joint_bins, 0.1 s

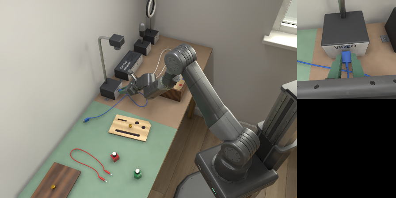R joints 68 61 83 -56 -20 -140, 357 -662 50, 53 -55 -65, -72 -69 0, 19. Torso joints 450. Base. Camera 629 373 1133, -26 -62 -74, -92 39 0

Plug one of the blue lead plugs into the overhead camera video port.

128 128 127 127 128 129 23 128 128 128 128
